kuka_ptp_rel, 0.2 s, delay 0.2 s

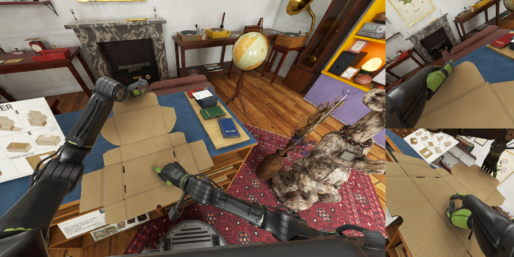R joints 14 19 -63 119 -3 -50 29, 340 97 821, 26 32 -91, 64 65 41, 0, tips 32 78 94, 30 118 117, 5 40 64, -10 38 59, -22 37 55. L joints 54 29 -32 89 27 -82 45, 642 222 998, 18 -16 -97, -96 -25 -14, 0, tips 64 -96 79, 22 -68 98, 5 -71 104, -12 -66 99, -31 -60 85. Torso joints 419. Base. Head -4 47. Camera 102 -5 1393, 68 -5 -73, -7 -100 0

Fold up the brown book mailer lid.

R: SET_index({index_x 0.3, index_y -1.9, index_z 0.3})
L: PTP_REL {A1 1.78, A2 0.50, A3 1.02, A4 5.69, A5 3.06, A6 -8.22, A7 1.08}
